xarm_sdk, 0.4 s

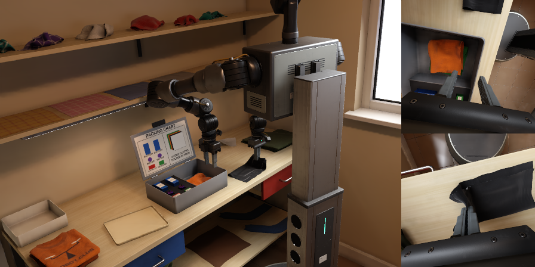R 405 -105 838, 0 5 -100, -24 97 5, 3. L 339 231 932, 0 0 -100, -99 -16 0, 46. Base. Camera -1105 1080 1746, 81 -45 -36, -51 -86 -7
right.set_servo_cartesian([404.8, -104.7, 838.0, 177.0, 0.5, -166.1])
right.set_gripper_position(22)
left.set_servo_cartesian([338.8, 231.2, 931.9, -179.9, 0.1, -81.1])
left.set_gripper_position(354)
base.move(0.0, 0.0, 0.0)

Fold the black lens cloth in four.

right.set_servo_cartesian([394.6, -64.0, 860.3, 178.1, 0.0, -165.4])
right.set_gripper_position(35)
left.set_servo_cartesian([338.8, 231.3, 931.6, -179.9, 0.1, -81.1])
